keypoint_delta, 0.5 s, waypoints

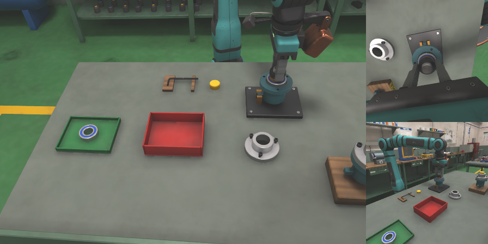R 208 543 678, 0 100 0, 5 0 100, 40. Camera 662, -5 73 68, 100 7 0

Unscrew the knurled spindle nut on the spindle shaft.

R501499500551500541451500457
